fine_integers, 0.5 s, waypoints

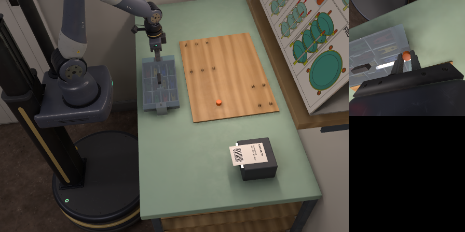R 393 154 903, 0 1 -100, 1 100 1, 21. Base. Camera 458 -1029 1922, -1 63 -77, 99 -8 -8
39256,15436,90319,102,31406,149,2089,0,0,0

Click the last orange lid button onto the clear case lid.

39287,15406,91028,102,31412,135,3189,0,-20,-2
